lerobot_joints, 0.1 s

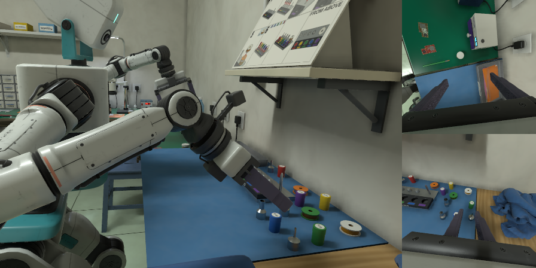R joints 129 117 -113 129 -114 64 24, 430 -500 103, 76 -11 -65, -14 -99 0, 36. L joints 121 56 -96 116 97 -87 -38, 464 221 170, 37 -5 -93, 92 -13 37, 128. Torso joints 207. Base. Camera 111 -880 326, 37 91 -21, 93 -37 4
{"right_j1.pos": 128.6, "right_j2.pos": 117.1, "right_j3.pos": -112.5, "right_j4.pos": 129.4, "right_j5.pos": -114.3, "right_j6.pos": 64.0, "right_j7.pos": 23.8, "right_grip.pos": 28, "left_j1.pos": 121.1, "left_j2.pos": 55.7, "left_j3.pos": -95.8, "left_j4.pos": 116.3, "left_j5.pos": 97.2, "left_j6.pos": -86.7, "left_j7.pos": -37.5, "left_grip.pos": 100, "t1.pos": 207.4, "forward.pos": 0.0, "left.pos": 0.0, "turn_left.pos": 0.0}

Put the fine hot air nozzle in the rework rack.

{"right_j1.pos": 128.9, "right_j2.pos": 119.1, "right_j3.pos": -116.0, "right_j4.pos": 128.2, "right_j5.pos": -116.3, "right_j6.pos": 61.0, "right_j7.pos": 21.7, "right_grip.pos": 28, "left_j1.pos": 121.0, "left_j2.pos": 55.8, "left_j3.pos": -95.8, "left_j4.pos": 116.4, "left_j5.pos": 97.0, "left_j6.pos": -86.6, "left_j7.pos": -37.4, "left_grip.pos": 100, "t1.pos": 208.4, "forward.pos": 0.0, "left.pos": 0.0, "turn_left.pos": 0.0}
